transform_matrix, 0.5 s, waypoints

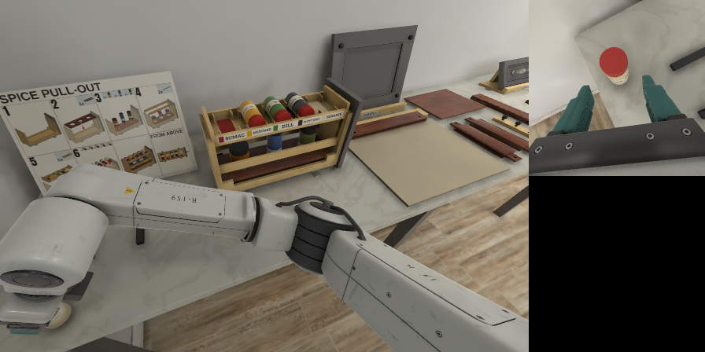R 733 469 110, 18 58 -80, 96 -29 0, 68. Base. Head -20 46. Camera 518 168 503, 65 -24 -72, -34 -94 0
matrix: 0.234 0.956 0.178 0.733 0.762 -0.294 0.577 0.469 0.604 0.000 -0.797 0.110; gripper: 0.068
base: 0.000 0.000 0.000
head: -0.349 0.803

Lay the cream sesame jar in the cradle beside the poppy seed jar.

matrix: 0.232 0.956 0.179 0.746 0.762 -0.293 0.578 0.508 0.605 0.002 -0.796 0.053
head: -0.350 0.804
